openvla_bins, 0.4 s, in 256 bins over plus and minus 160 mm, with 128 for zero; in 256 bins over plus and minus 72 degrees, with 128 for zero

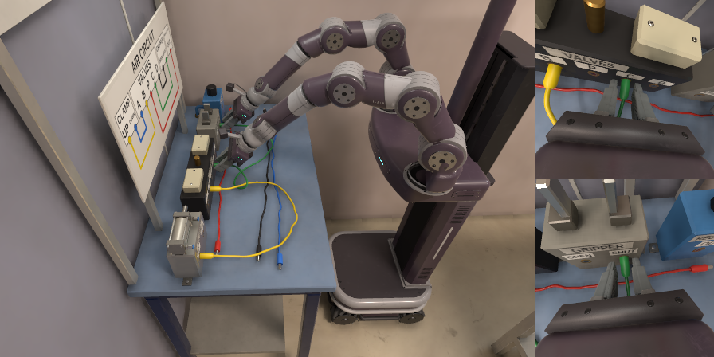R -160 -212 1265, -69 47 55, -4 -79 61, 28. L -158 -49 1098, -68 46 57, -1 -78 62, 28. Base. Camera 787, -2 -72 -70

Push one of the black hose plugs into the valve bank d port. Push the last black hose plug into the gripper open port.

132 122 123 128 128 128 75 132 124 123 128 128 128 75 128 128 128
